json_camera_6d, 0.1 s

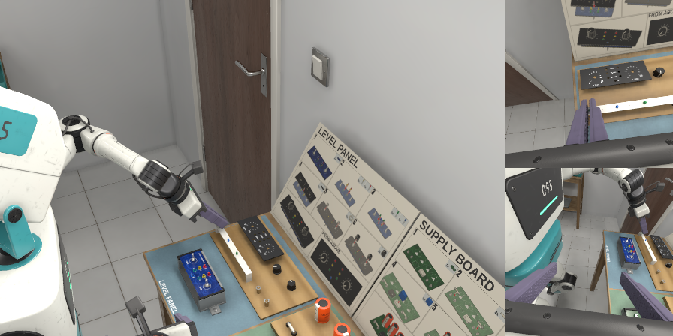R -207 311 1085, -28 8 96, 93 -23 30, 128. L -85 144 1529, 57 48 66, 42 52 -74, 4. Camera 1056, -2 -82 -58
{"right": {"position": [-0.207, 0.311, 1.085], "rotation": [-0.248, -0.969, 0.011, 0.926, -0.234, 0.295], "gripper": 0.128}, "left": {"position": [-0.085, 0.144, 1.529], "rotation": [0.704, -0.703, -0.098, 0.417, 0.521, -0.745], "gripper": 0.004}}

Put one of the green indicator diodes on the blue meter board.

{"right": {"position": [-0.207, 0.311, 1.085], "rotation": [-0.248, -0.969, 0.011, 0.926, -0.234, 0.295], "gripper": 0.128}, "left": {"position": [-0.085, 0.131, 1.521], "rotation": [0.703, -0.704, -0.098, 0.418, 0.521, -0.744], "gripper": 0.006}}
